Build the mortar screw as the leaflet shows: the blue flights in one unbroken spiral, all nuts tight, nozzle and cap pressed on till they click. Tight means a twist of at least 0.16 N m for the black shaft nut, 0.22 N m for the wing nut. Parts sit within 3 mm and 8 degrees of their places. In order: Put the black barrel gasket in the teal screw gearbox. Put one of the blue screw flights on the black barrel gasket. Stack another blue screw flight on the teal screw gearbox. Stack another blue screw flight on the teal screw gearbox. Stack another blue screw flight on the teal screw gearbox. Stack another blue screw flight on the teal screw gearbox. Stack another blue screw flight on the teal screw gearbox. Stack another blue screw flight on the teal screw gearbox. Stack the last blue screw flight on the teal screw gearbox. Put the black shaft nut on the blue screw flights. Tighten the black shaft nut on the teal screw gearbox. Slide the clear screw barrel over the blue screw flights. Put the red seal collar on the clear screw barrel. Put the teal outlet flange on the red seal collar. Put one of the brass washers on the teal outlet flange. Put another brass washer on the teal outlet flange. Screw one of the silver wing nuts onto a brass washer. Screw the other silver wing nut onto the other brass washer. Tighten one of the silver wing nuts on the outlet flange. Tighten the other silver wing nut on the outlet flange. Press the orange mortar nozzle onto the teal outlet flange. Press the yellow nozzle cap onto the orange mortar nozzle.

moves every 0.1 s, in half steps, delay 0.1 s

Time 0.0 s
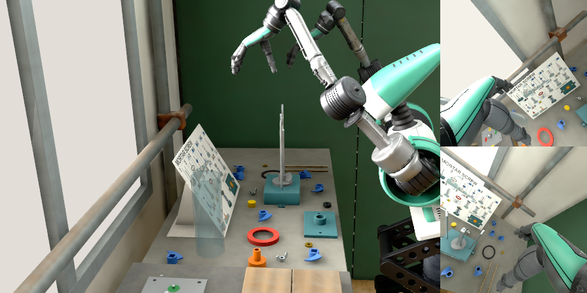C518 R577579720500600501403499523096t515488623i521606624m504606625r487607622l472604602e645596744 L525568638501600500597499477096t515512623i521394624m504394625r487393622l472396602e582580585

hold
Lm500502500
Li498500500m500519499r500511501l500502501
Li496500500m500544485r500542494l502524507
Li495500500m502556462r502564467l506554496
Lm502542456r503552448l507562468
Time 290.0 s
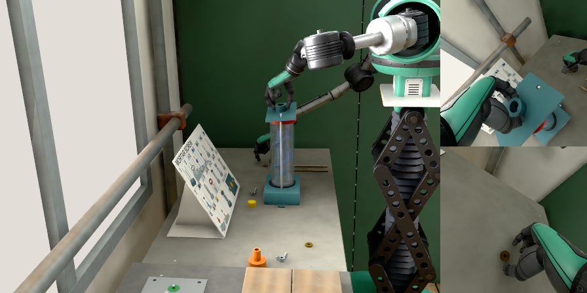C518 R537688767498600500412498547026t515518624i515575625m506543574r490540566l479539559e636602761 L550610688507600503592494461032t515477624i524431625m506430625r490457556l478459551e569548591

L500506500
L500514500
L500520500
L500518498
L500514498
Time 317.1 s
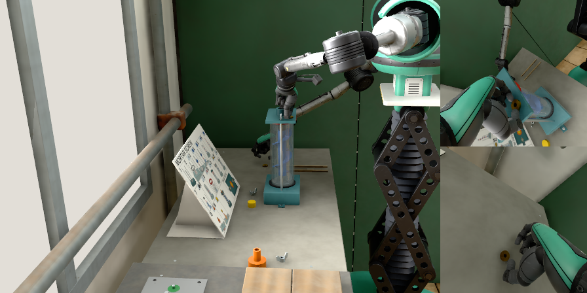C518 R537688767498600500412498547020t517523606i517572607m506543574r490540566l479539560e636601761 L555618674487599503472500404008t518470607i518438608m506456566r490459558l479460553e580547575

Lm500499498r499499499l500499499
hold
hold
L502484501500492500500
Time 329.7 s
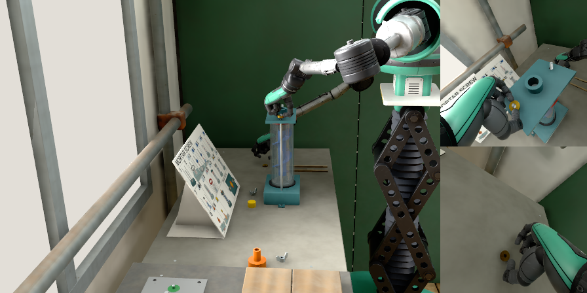C518 R537688767498600500412498547020t517523606i517572607m506543574r490540566l479539560e636601761 L548617671513597520586499449009t518470607i518438608m507455563r490458556l478459551e587553569

L502510500
hold
hold
hold
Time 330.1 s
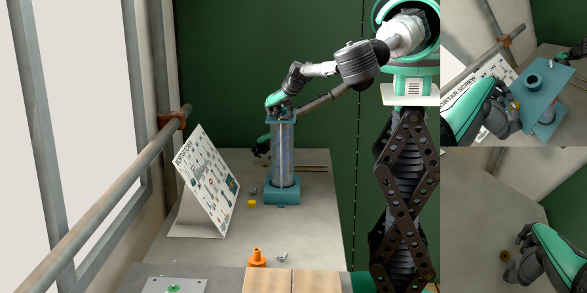C518 R537688767498600500412498547020t517523606i517572607m506543574r490540566l479539560e636601761 L548619671513597520586499449009t518470607i518438608m507455563r490458556l478459551e587553569

Lt500497499i501503499
R500500498 L500502500t499500500i500501500
Lt500501500i500499500
L500500500t500502500i500498500
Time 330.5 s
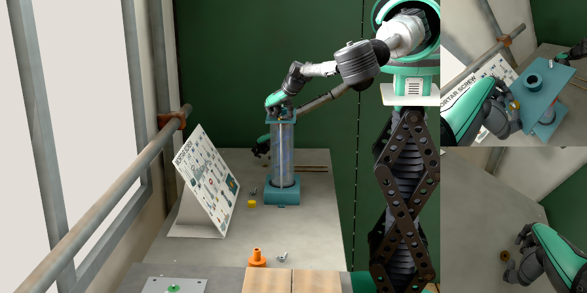C518 R537688767498600500412498547020t517523606i517572607m506543574r490540566l479539560e636601761 L548619671513597520586499449009t518470607i518438608m507455563r490458556l478459551e587553569

L500498500t500503501i500497500
L500492500t500504500i499496500m500500501
L500476500t499505500i499494500m500501505r500501504l500501504e499484496
L501460496m500501506l500501503
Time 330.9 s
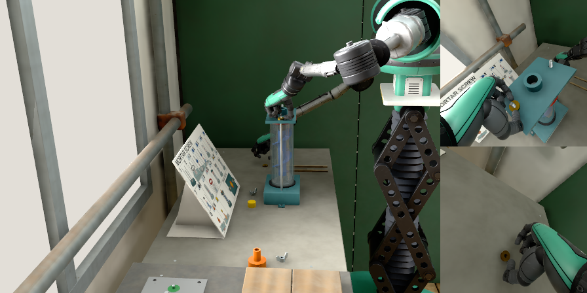C518 R537688767498600500412498547020t517523606i517572607m506543574r490540566l479539560e636601761 L548619671513597520586499449013t518473608i518435608m507455563r490458556l478459551e587553569

L507448478500492500500t499502499m500500506r501503504l501502506
L513452452498482500500m500500506r500501505l501501504
L511492422496460501500m500500505l501501504
L503540399494442501500r500499503l500500502
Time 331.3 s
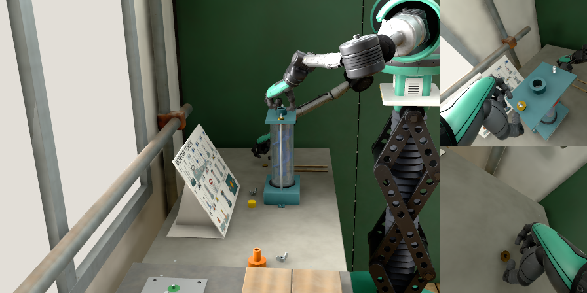C518 R537688767498600500412499547020t517523606i517572607m506543574r490540566l479539560e636601761 L549610667512597520589499454019t517477606i517430608m507456570r490460562l479461557e591549564

L498572392492432502500m500500502r500500502l500500502
R500500500 L494580393492430500500r500500502l500500501
L490582396492428500500
L489582398492428500500
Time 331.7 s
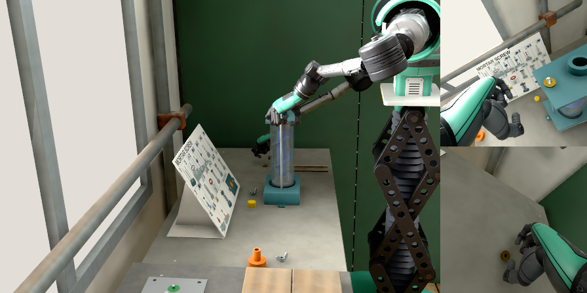C518 R537688767498600500412498547020t517523606i517572607m506543574r490540566l479539560e636601761 L548621645502598519600499497019t517477606i517430608m507456574r490460565l478461560e600550558

L491582397491428498500
L490582396491428496500e486518511
L490582396493428496500
L488582396493428496500
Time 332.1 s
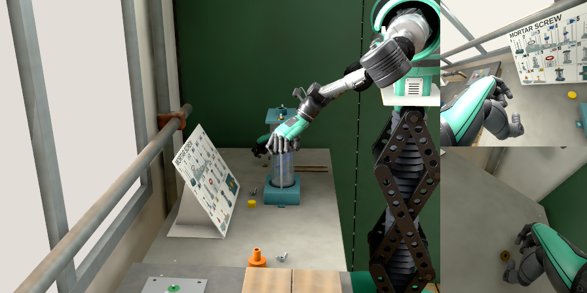C518 R537688767498600500412498547020t517523606i517572607m506543574r490540566l479539560e636601761 L546637624495599512589499546019t517477606i517430608m507456574r490460566l478461560e601553558

L489584398492428494500
L489582398492430494500
L489582398494430493500
L489582398496430493500
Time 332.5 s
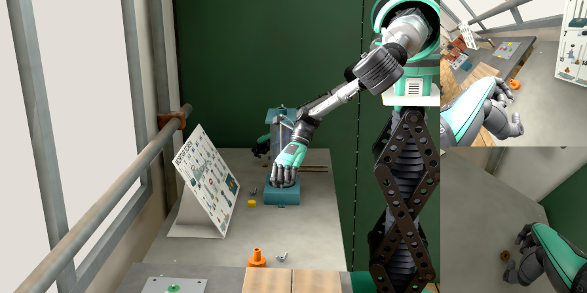C518 R537688767498600500412498547020t517523606i517572607m506543574r490540566l479539560e636601761 L543654602494600504555500583019t517477606i517430608m507456574r490460566l478461560e597559562

L487582400496432493500e473534533
L489582406498434492500
L490578420499444494500
L493572436499456496500
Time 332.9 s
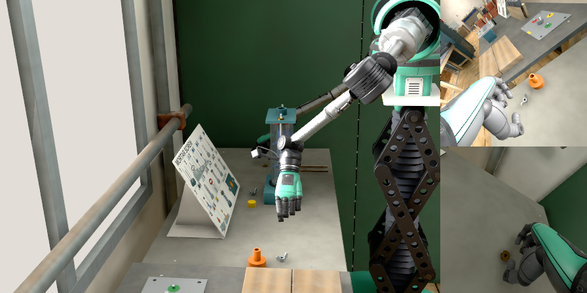C518 R537688767498600500412498547020t517523606i517572607m506543574r490540566l479539560e636601761 L541671581498600500510500600019t517477606i517430608m507456574r490460566l478461560e593566568

L496558458499472496500
L497544476500484498500
L500524490
L501508496
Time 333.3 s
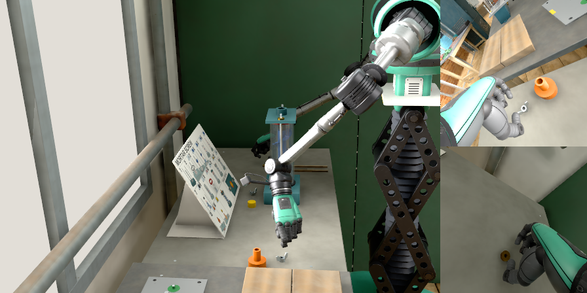C518 R537688767498600500412498547020t517523606i517572607m506543574r490540566l479539560e636601761 L539684572501600500486500599019t517477606i517430608m507456574r490460566l478461560e590575576

hold
hold
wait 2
L498500500
hold
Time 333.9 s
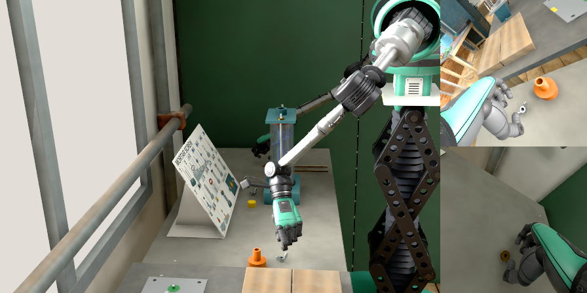C518 R537688767498600500412498547020t517523606i517572607m506543574r490540566l479539560e636601761 L540685571501600500486500599019t517477606i517430608m507456574r490460566l478461560e590575577

L498498500
hold
hold
hold
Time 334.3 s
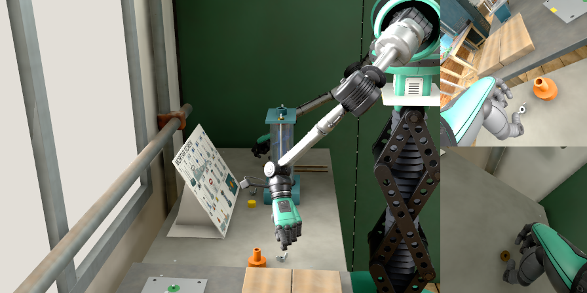C518 R537688767498600500412498547020t517523606i517572607m506543574r490540566l479539560e636601761 L539685571501600500486500599019t517477606i517430608m507456574r490460566l478461560e590575577

R500508500
R502516501
R502530501
R500538500
R498532500
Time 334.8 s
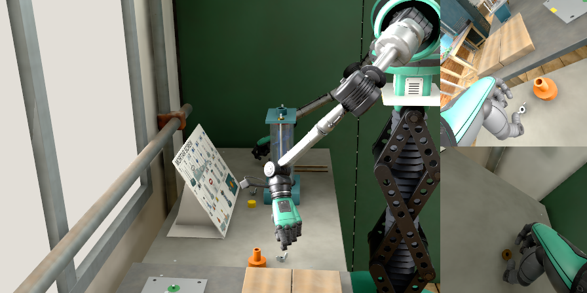C518 R537693767498600500411499547020t517523606i517572607m506543574r490540566l479539560e633601757 L539685571501600500486501599019t517477606i517430608m507456574r490460566l478461560e590575577

R498520499
hold
hold
hold
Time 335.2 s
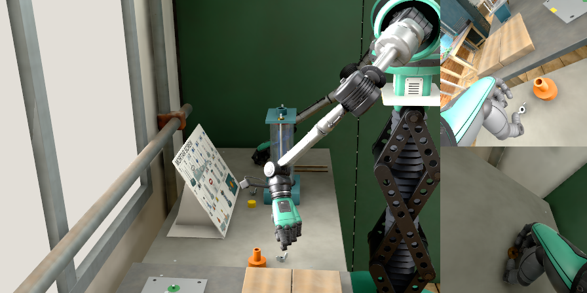C518 R537697767498600500411499547020t517523606i517572607m506543574r490540566l479539560e631601755 L539685571501600500486501599019t517477606i517430608m507456574r490460566l478461560e590575577

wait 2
R500500502
R502502501
R502502501
R500504502t500502500i500497500
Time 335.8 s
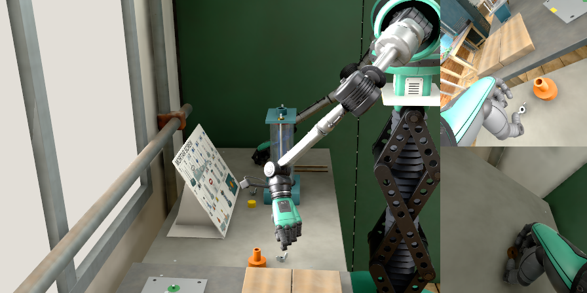C518 R537697767498600500411498547020t517523606i517572607m506543574r490540566l479539560e631601755 L539685571501600500486501599019t517477606i517430608m507456574r490460566l478461560e590575577

R500502500t500505500i500495500
hold
R502502500i500496500
Ri500496500
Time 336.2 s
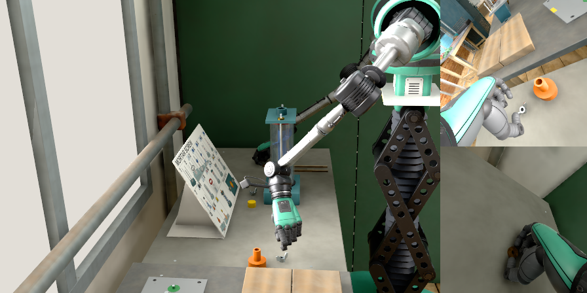C518 R537697767498600500411498547014t517527606i517567607m506543574r490540566l479539560e630601755 L539685571501600500486500599019t517477606i517430608m507456574r490460566l478461560e590575577

Rt500501500i500496500
Rt500502501i500496501
R500502500t500503501i500496501
Rt500504500i500496501 L500500500
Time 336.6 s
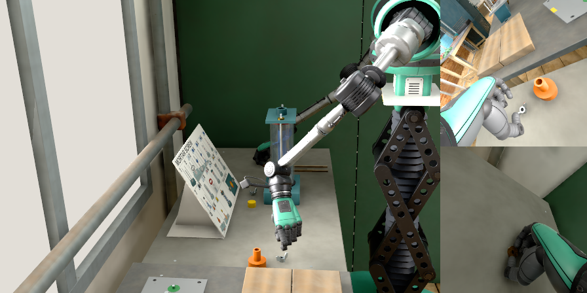C518 R537697767498600500412498547010t517528606i518563607m506543574r490540566l479539560e630601755 L539685571501600500486500599019t517477606i517430608m507456574r490460566l478461560e590575577

Rt500500499i500499499
Rt501502498i501498498m500500498r500500499l500500498
Rt501503498i501497498m500500497r500500497
R502500500m500500497l501500497
